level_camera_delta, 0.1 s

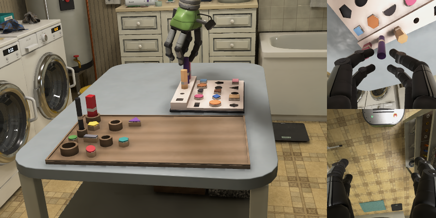R 554 274 769, 0 100 0, -94 0 34, 126, tips 18 -74 147, 18 74 147, -18 74 147, -18 -74 147. L 37 294 1158, -17 97 14, -65 0 -76, 29, tips 19 23 147, 18 -23 147, -18 -22 146, -18 22 146. Base. Camera 401, -2 37 93, 100 5 0

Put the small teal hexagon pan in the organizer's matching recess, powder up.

R500500500 L500493500500500500501t500500500i500499500m500500500r500500500 B500500500
